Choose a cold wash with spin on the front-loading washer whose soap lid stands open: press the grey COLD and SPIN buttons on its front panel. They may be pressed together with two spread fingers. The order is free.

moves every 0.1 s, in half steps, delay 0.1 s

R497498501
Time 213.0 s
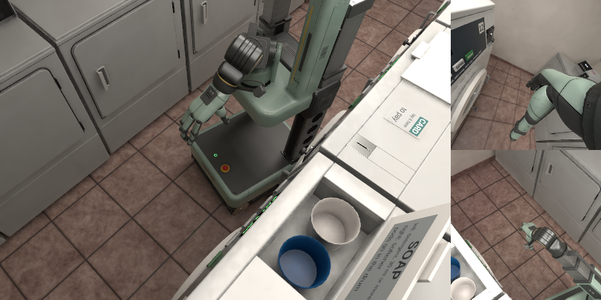C559 R492689381500600500416500446096t515488623i521606624m504606625r487607622e517654417

R498506492494498494500t500503501i500497501m500496500r500496500
R501518477484496485500t500507501i500493501m500493500r500493500
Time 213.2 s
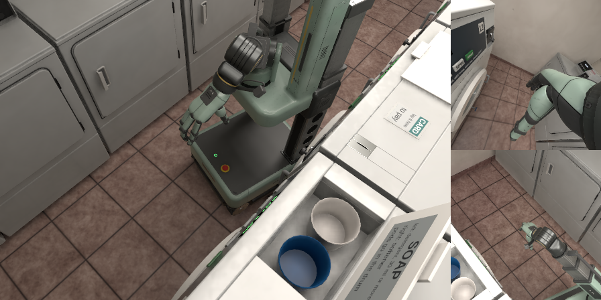C559 R492689380500600500416500446096t515488623i521606624m504606625r487606622e517654417

R502530463473494476500t500510501i500490501m500490500r500490500
R503538454464492470500t500511500i500490500m500490500r500490500
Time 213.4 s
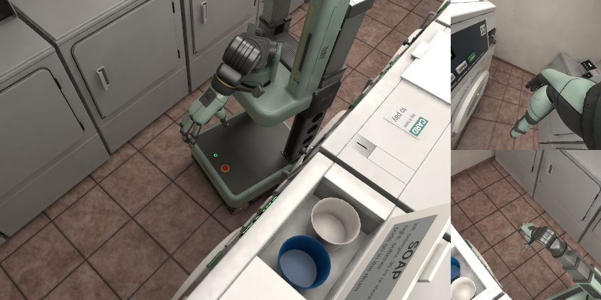C559 R493690378504600496417501445092t515493624i521600626m504601625r488601622e516655417

R504542448461492468500t500510500i500490500m500489500r500490500
R505544447459492467500t500510500i500490500m500489500r500490500
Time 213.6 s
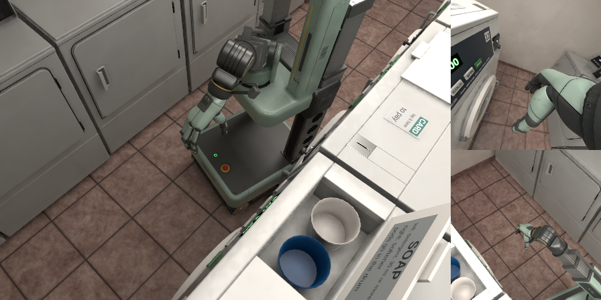C559 R493694374512598487418502443078t515500624i521593626m504594625r488594622e514658418

R506544445460492466500t500506500i500496500m500490500r500495500
R507544448460492466500t500506500i500496500m500495500r500495500
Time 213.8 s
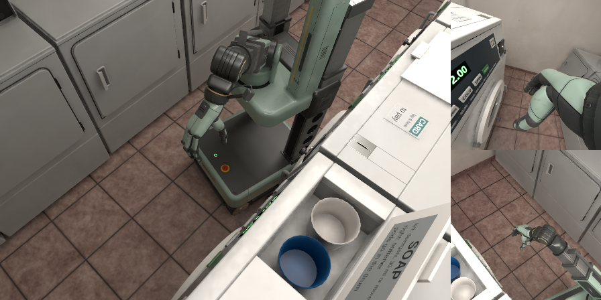C559 R494697370521595477419503441066t515506624i521587626m504587625r488588622e511663419

R507542448460492466500t500502500i500499500m500501500r500496500
R506542449460492466500t501514499i500492499m500497499r500496500
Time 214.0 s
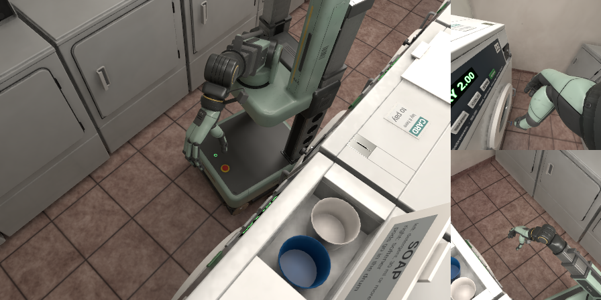C559 R495700365530590468421504438061t515509624i521585626m504584625r488586622e507668420

R505542451459492467500t500501500i500499500m500498500r500499500
R501540453459492467500t500505500i500497500m500497500r500499500
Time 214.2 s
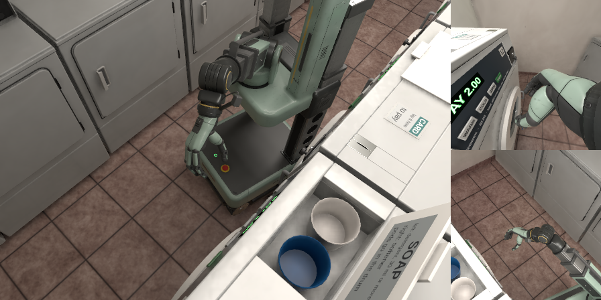C559 R497703360539583460423505436052t516515624i521581625m504583625r488583622e504674421

R500540455459492467500t499495500i500501500m500500501
R500540455460492466500
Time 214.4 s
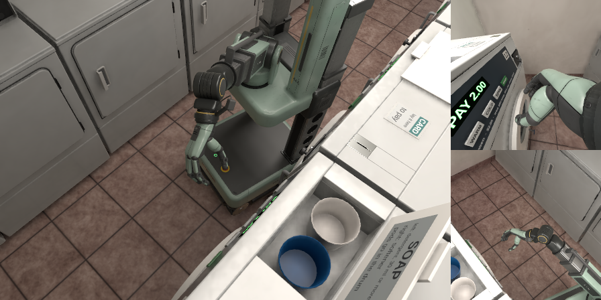C559 R497706357545577454425505434053t515514624i521582625m504582625r488583622e502680421

R501542453460492466500t500497500
R501544453460492466500
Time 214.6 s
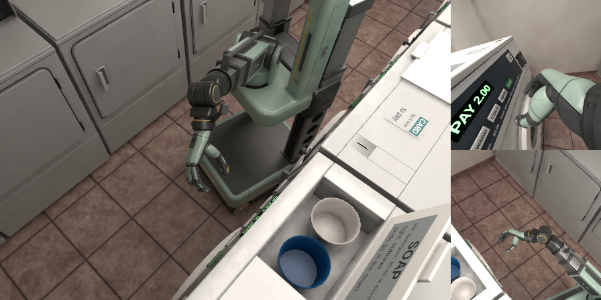C559 R498709353554565446427504431055t515512624i521582625m504582626r488583622e499687421

R504546448460492466500
R507550443460494466500
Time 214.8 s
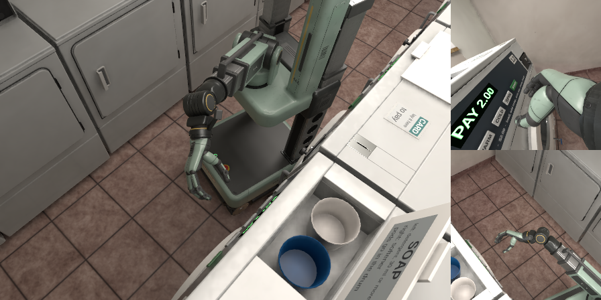C559 R499712348561553442430503429056t515511624i521582625m504582626r488583622e496694421

R519552432463494469500
R533554421468496473500
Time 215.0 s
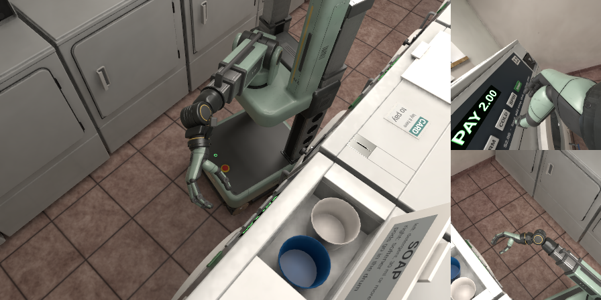C559 R500716344567541438431502427056t515511624i521582625m504582626r488583622e494702419

R546548420477498481500
R553540427487498487500
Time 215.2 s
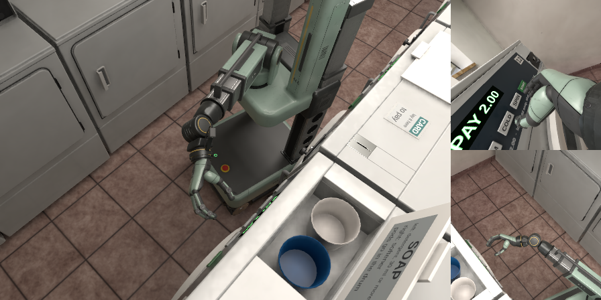C559 R503719337570531436433500426056t515511624i521582625m504582626r488583622e494710415

R552528443
R544518457
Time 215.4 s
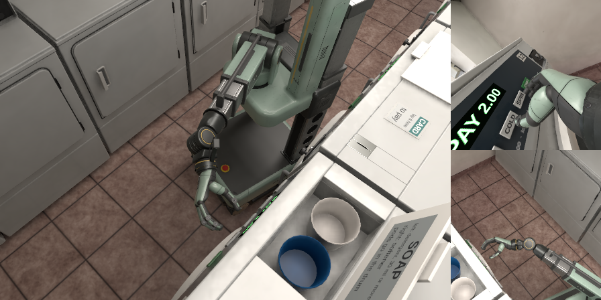C559 R507722331572526435433500426056t515511624i521582625m504582626r488583622e497715410

R534512469
R525508476
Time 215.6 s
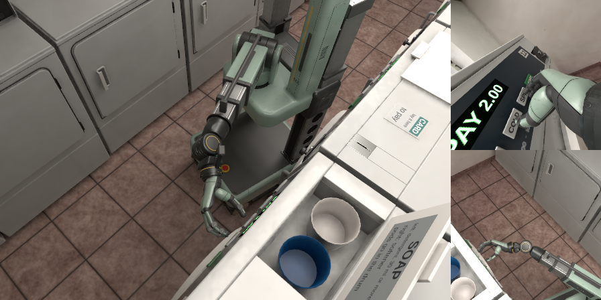C559 R511724328572525435433500426056t515511624i521582625m504582626r488583622e500717406

R522506481
R520506484
